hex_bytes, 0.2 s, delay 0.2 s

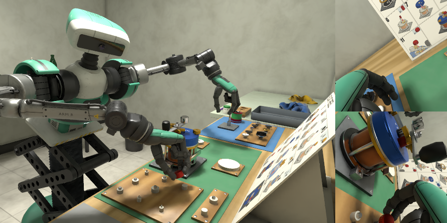R 43 312 582, 43 88 -22, 74 -20 65, 18, tips 15 29 124, 24 62 125, 6 61 125, -9 41 57, -21 40 52. L 235 225 932, 0 100 0, -89 0 45, 29, tips 15 -24 124, 24 -69 125, 6 -69 125, -10 -40 66, -22 -40 59. Base. Camera 356, 1 25 97, 100 -5 0

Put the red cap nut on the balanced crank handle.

7E18137B980480B811F808008008008008008008008008007FD80F7F9800800800800800800800800800B1C800800800800800800800800800800800800800800800800800800
